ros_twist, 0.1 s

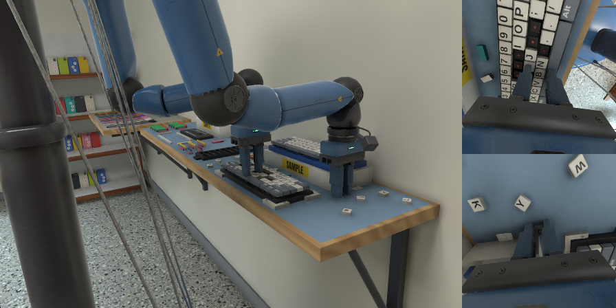R 494 -168 16, -1 0 -100, -100 -4 1, 17. L 369 26 42, 0 -1 -100, -100 0 0, 27. Base. Camera -61 -722 319, 43 87 -26, 89 -45 -6

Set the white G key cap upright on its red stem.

right_twist: {linear: {x: -0.018, y: -0.008, z: 0.077}, angular: {x: 0.00, y: 0.00, z: 0.00}}
right_gripper: {position: 0.013}
left_twist: {linear: {x: 0.014, y: -0.005, z: 0.020}, angular: {x: 0.00, y: 0.00, z: 0.00}}
left_gripper: {position: 0.027}
cmd_vel: {linear: {x: 0.000, y: 0.000}, angular: {z: 0.00}}
